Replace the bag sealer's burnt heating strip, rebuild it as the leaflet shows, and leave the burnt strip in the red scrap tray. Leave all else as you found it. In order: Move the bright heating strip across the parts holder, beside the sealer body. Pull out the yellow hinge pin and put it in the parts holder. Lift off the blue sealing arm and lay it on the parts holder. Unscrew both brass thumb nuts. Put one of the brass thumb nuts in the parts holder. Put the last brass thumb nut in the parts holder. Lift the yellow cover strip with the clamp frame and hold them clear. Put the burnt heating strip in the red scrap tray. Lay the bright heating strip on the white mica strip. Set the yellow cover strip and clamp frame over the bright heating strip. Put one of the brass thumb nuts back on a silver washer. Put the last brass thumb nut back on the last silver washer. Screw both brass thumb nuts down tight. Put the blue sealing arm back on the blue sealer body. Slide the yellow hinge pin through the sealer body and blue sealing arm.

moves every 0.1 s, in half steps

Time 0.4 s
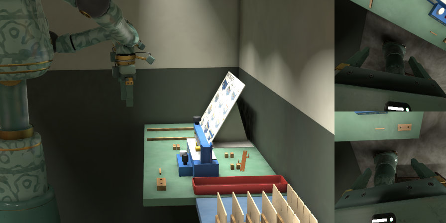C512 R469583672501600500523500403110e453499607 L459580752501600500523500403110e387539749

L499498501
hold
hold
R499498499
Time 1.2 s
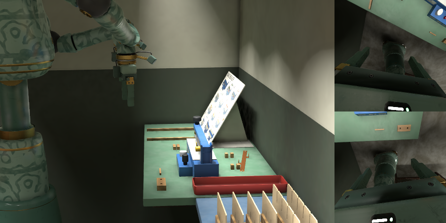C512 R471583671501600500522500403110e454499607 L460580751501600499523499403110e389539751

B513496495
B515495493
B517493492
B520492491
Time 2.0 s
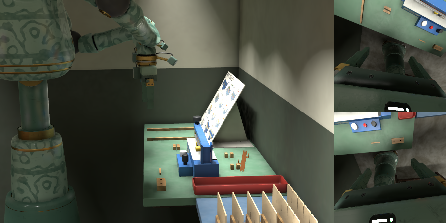C512 R489583663501600500517500401110e467499600 L483580743500600499517499402110e409539748

B528490488
B529489487
B530489487
B530489487
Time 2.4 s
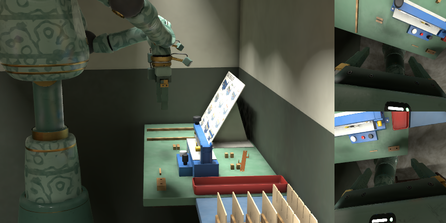C512 R501583657501600500513500401110e477499595 L498580737500600499514499401110e425539744

B531488487
B530489487
B528490488
B527490488
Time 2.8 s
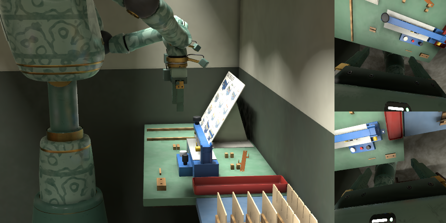C512 R513583650501600500510500400110e486499589 L513580730500600499510499400110e440539740

B526490489
B525491490
B523491490
B520492491
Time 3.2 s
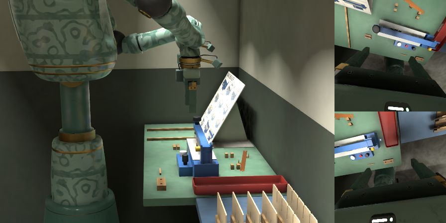C512 R523583644501600500506500400110e495499583 L525580724500600499507499400110e453539736

B517494492
B515495494
B513495495
B509496496
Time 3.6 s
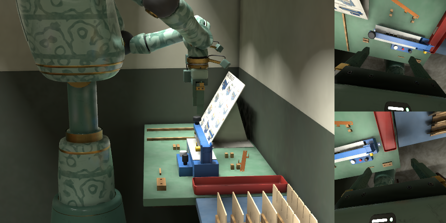C512 R528583640501600500505500400110e499499580 L532580721500600499505499400110e461539734

B506498497
B503499498
hold
hold
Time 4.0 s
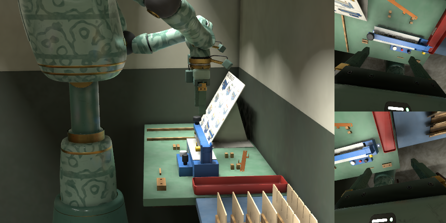C512 R529583639501600500504500400110e500499579 L533580720500600499504499400110e463539733

hold
hold
R498500518500500500482 L510500496500518500488
R492500539500500500460 L523500493500540500463
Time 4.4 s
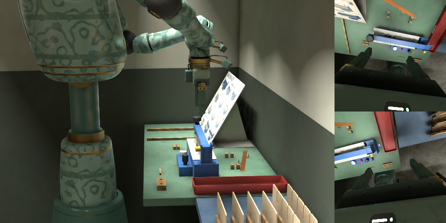C512 R528583642501600500504500400089e501500580 L535580719500600500495500400083e464538734

R488498564500500500460 L537500488500566500500
R485500586500500500464 L550498484500588500472
R484514593499502501500 L558498483500598500500
R484534587 L559498482500602500475
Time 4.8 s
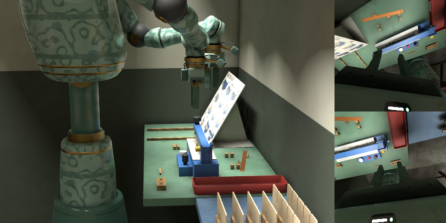C512 R525586660500600500503500400038e505503593 L546580716500600500435500424030e476532739

R488566559 L559498479499606501500
R494590527 L559496479499606501500
R495596507e467558538 L558496478499602499500
R497586503 L552496480499590499500
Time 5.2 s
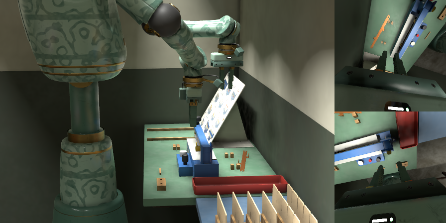C512 R524604666499600499503499400038e501513606 L558580711499600501401499490019e490521739

R499564501 L539498487499568499500
R500542500 L525498491499544499500
R499520499 L512498495499522499500
hold
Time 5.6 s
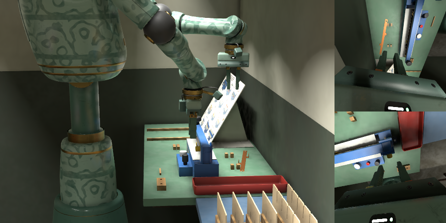C512 R524612666500600500503500400038e498519611 L563580710499600500402499519019e496514736

hold
hold
hold
Le504492510
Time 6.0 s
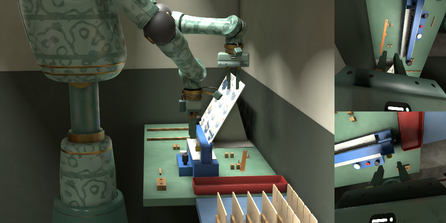C512 R524612666500600500503500400038e498519611 L563580710500600500402500518019e496514736

L500498500e509486519
Le513482523
Le514480522
L500498500e512478519
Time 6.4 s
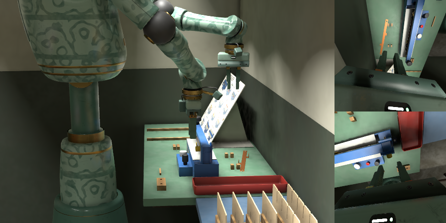C512 R524612666500600500503500400038e498519611 L563580709500600500402500518019e499511740

Le513476518
hold
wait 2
R500498500
hold
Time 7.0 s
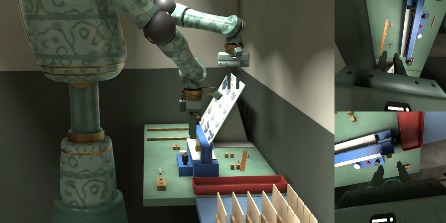C512 R524612666500600500503500400038e498519611 L563580709500600500402500518019e500508742

L500498500
Re503506495 Le502504509
hold
Re506510489 Le501514513
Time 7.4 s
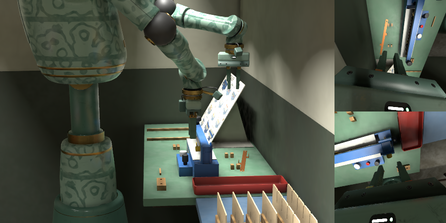C512 R524612666500600500503500400038e498519610 L563580710500600500402500518019e501508743

Re508510488 Le501516513
Re508512488 Le501518513
Re509510489 Le502516511
R499498501e509512489 Le502520511
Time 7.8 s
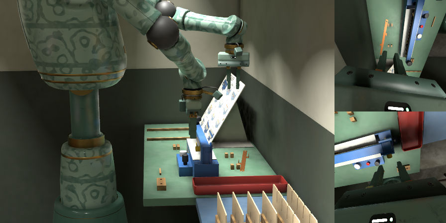C512 R524612666500600500503500400038e500522607 L563580710500600500402500519019e501512746

Re511514488 Le502522511
Re512516486 L500498500500500500500e504524513
Re512518486 L500498500e504524513
Re512518486 Le505526512
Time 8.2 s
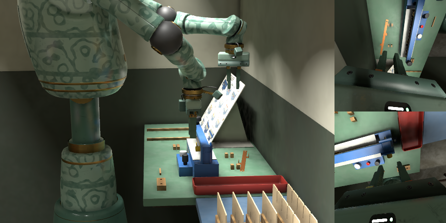C512 R524612666500600500503500400038e502525605 L563580709500600500402500519019e502517748

R500498500e512518486 Le505526512
Re513518488 Le506526513
Re513520488 L500498500e508526512
Re513520488 Le508528512
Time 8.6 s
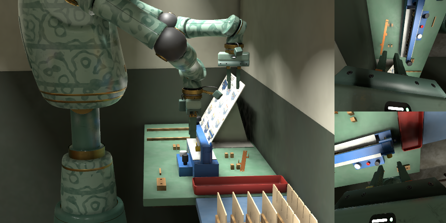C512 R524612666500600500503500400038e505530602 L563580709500600500402500519019e503523751

R500500500e513520488 L499498499500500500500e509526510
Re513520488 Le509526510
Re513522488 L500498500e509526510
R500498500e513520491 Le510524508
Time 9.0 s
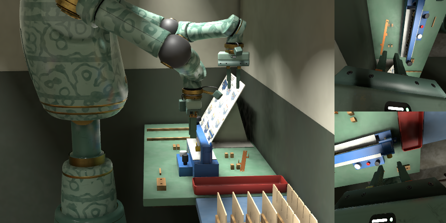C512 R524612666500600500503500400038e508534599 L563579709500600500402500518019e505529753

Re513520491 Le510522508
Re512520492 Le510522508
R500500500e513520494 Le510520508
Re513518494 Le510520508
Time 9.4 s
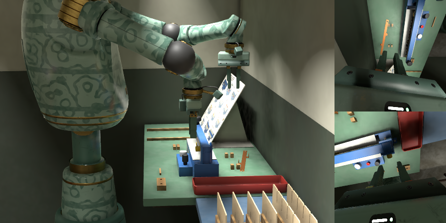C512 R524612666500600500503500400038e511538597 L563579710500600500402500518019e507534755

Re513520494 L499500499e510520508
Re513520494 Le512518508
Re513520494 Le512518508
Re513520494 Le512516508
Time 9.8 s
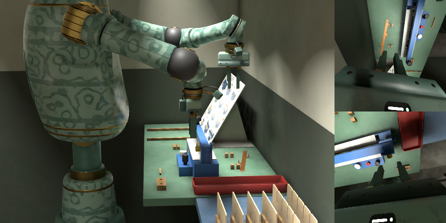C512 R524612666500600500503500400038e514543596 L563580709500600500402500519019e510538757

Re513520496 Le512516508
Re513522496 Le512516508
Re513522496 Le511516506
Re513520496 Le511514506
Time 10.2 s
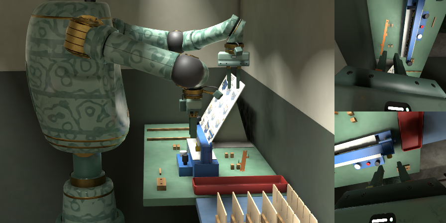C512 R524612666500600500503500400038e516547594 L563580709500600500402500519019e512541759

Re511518498 Le511512506
R500500500e510516499 Le510510505
Re510514499 Le507508505
R500502500e507512499 Le507508505
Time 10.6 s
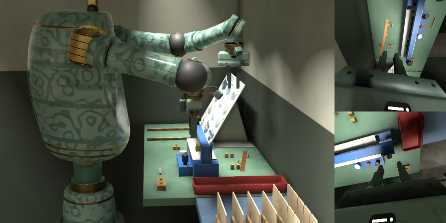C512 R524612666500600500503500400038e519551594 L563579710500600501402500519019e514543760

Re507512499 L499502499e505506503
Re506510500 Le505504503
hold
Re504506499 Le503506503
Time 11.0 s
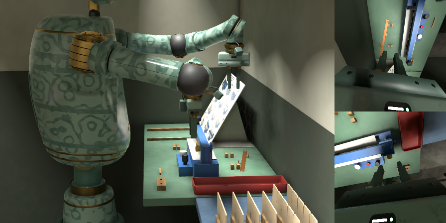C512 R524612666500600500503500400038e520553594 L563579709500600501402500519019e515544760

hold
hold
hold
hold
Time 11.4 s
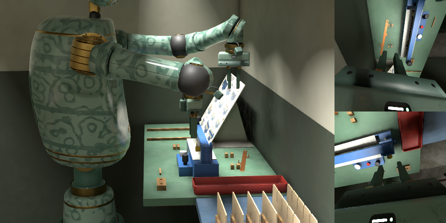C512 R524612666500600500503500400038e520553594 L563580709500600501402500519019e516545761

hold
hold
L501520499
L503544500
L504574499
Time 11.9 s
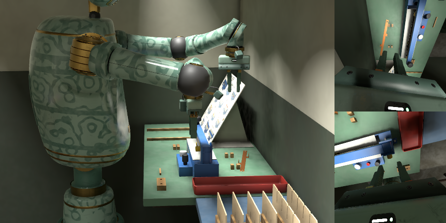C512 R524612666500600500503500400038e520553594 L563584709500600501402500519019e515548760

L506596497
L509610498
L509616498e483584481
L509618498
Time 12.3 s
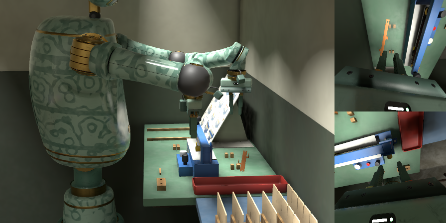C512 R524612666500600500503500400038e520554594 L565607709499600500402499519019e513564757

L507618499
L507610499
L507596499
L504572499499502499500
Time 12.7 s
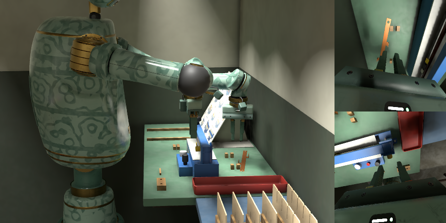C512 R524612666500600500503500400038e521554594 L567630708499600500402499518019e509576751

L503548500
L501522499
hold
hold
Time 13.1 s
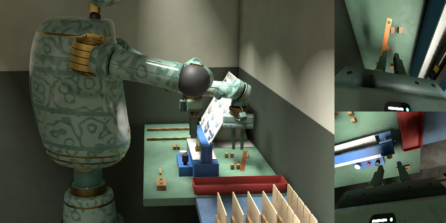C512 R524612666500600500503500400038e521554594 L568637708499600500402500519019e508578749

hold
hold
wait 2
L501516501500500500496
L503534503500500500494
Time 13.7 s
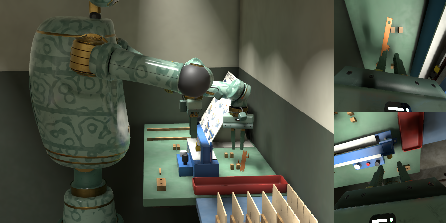C512 R524612666500600500503500400038e521554594 L568638708500600500402500519016e508578749

L504548502
L504550502
L503542503
L500530500
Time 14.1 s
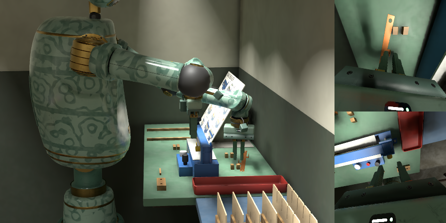C512 R524612666500600500503500400038e521554594 L569648709499600500402499519013e507581745

L500516500
hold
hold
L499498501501500499486
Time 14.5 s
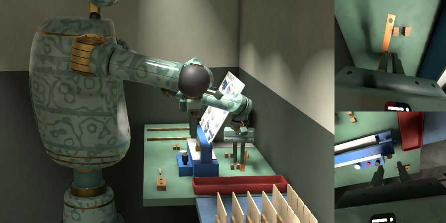C512 R524612666500600500503500400038e521554594 L569650709500600500402500519013e507581744

hold
hold
hold
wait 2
L500480500
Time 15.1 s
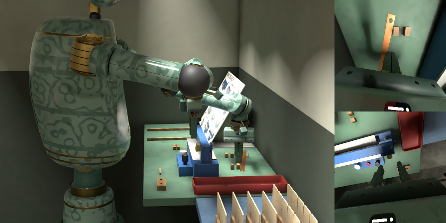C512 R524612666500600500503500400038e521554594 L569650709500600500402500519001e507581744

L503458500
L503428500
L499404499
L499384499
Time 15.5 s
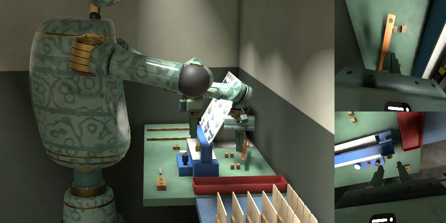C512 R524612666500600500503500400038e521554594 L569636709501600500402501519001e508578749

L499378499499500501500
L492376500
L476386500499498501500
L436424501500494503500
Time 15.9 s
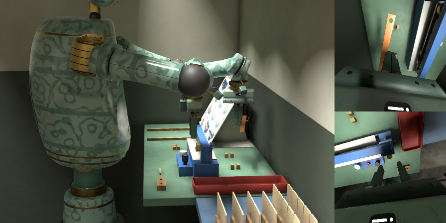C512 R524612666500600500503500400038e521554594 L567611709501600499402501519001e512568755

L397466501501490501500
L375492502501488501500
L372500502500486503500
L370502501498486504500
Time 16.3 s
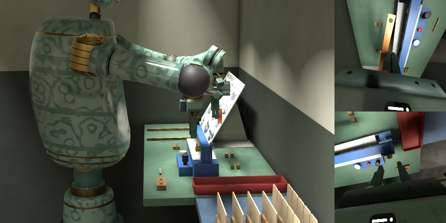C512 R524612666500600500503500400038e521554594 L543606710502600500401502510001e506566771

L372500502498488504500
L370500501501488504500
L371502500501488504500e481492530
L380518501500488503500e479510522
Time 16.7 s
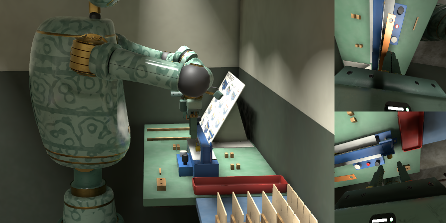C512 R524612666500600500503500400038e521554594 L519607710502600500400502502001e501564781

L394540501500490503500e477528513
L433576501e466558507
L475608499500498503500e450582499
L493624501e439588495
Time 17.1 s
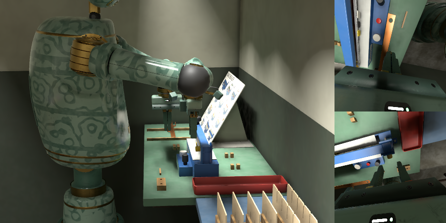C512 R524612666500600500503500400038e521554594 L502622711500600500400500496001e494575782

L496622501e438580494
L499610501500500500500e445562493
L499592501e457546491
L500562500
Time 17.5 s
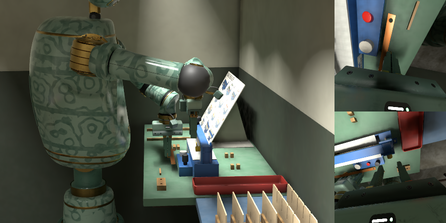C512 R524612666500600500503500400038e521554594 L501645711499600500400499496001e483589781

L500538500
L500518500
L497506500500500500513
hold
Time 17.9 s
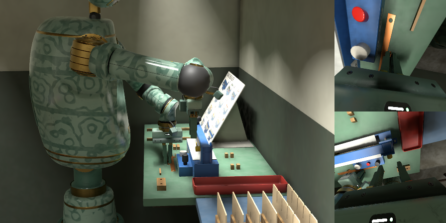C512 R524612666500600500503500400038e521554594 L501650711500600500400500496014e481591780

hold
hold
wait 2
L500482500
L500460500
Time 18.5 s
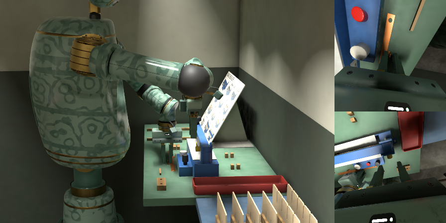C512 R524612666500600500503500400038e521554594 L501649711500600500400500496014e481591780

L503434497
L506414497
L509400498
L513392499500500500508
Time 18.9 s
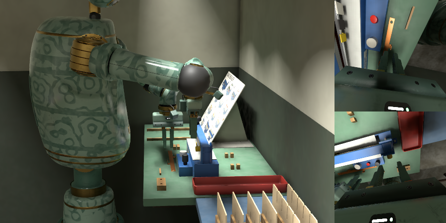C512 R524612666500600500503500400038e521554594 L503632711500600500400500496014e489582782

L526396499
L544408498500500503520
L571436498e537454488
L594462497500500500508e527478479
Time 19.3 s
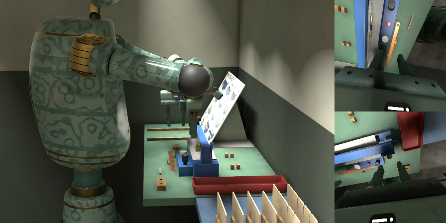C512 R524612666500600500503500400038e521554594 L512613710500600500400500496042e499569781

L595484498e521494476
L587496498
L564500499
L541498498
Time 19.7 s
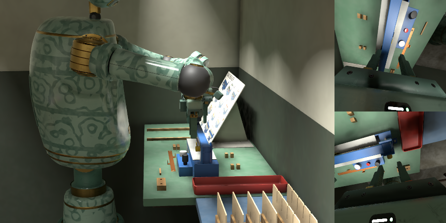C512 R524612666500600500503500400038e521554594 L529612710499600500400499496050e503568776

L518500500
hold
L500500500
hold
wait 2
